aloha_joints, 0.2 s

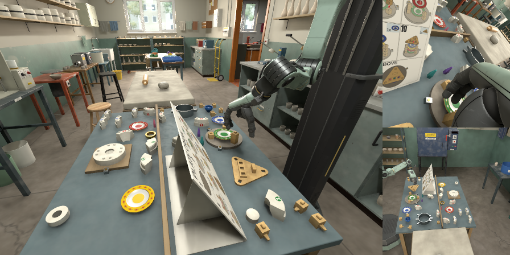R joints -35 8 96 -35 -111 83, 483 148 160, -13 -1 -99, 48 -88 -6, 86, tips 19 2 150, 30 106 150, 8 108 150, -13 48 80. Torso joints 834. Base. Camera 794 705 501, -17 -86 -48, -98 20 -1
[-0.607, 0.141, 1.677, -0.617, -1.930, 1.450, 0.75, 0.019, 0.002, 0.150, 0.030, 0.106, 0.150, 0.008, 0.108, 0.150, -0.013, 0.048, 0.080, 0.834, 0.000, 0.000, 0.000]

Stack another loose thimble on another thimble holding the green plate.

[-0.688, 0.168, 1.683, -0.581, -1.934, 1.543, 0.63, 0.019, 0.006, 0.149, 0.030, 0.095, 0.150, 0.008, 0.097, 0.150, -0.013, 0.048, 0.080, 0.834, 0.000, 0.000, 0.001]
